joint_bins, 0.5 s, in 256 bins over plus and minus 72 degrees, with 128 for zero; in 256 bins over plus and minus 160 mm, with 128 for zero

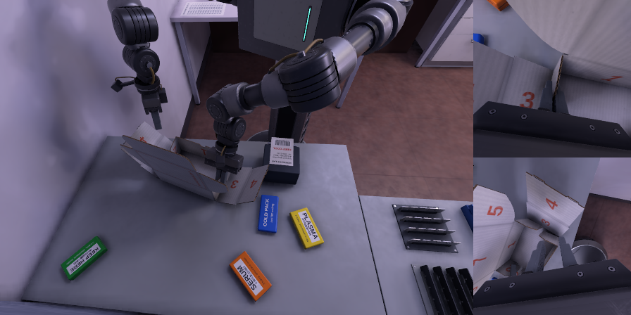R joints 113 28 -117 105 -66 5 22, 560 -214 167, 18 1 -98, -59 -80 -12, 28. L joints 95 -4 -123 90 -65 -26 17, 590 46 36, 53 10 -84, 19 -98 0, 3. Torso joints 711. Base. Camera 829 312 701, -45 -35 -82, -56 83 -5

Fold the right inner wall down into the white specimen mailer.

132 141 113 110 139 133 39 64 128 128 128 128 128 128 128 7 128 128 128 128
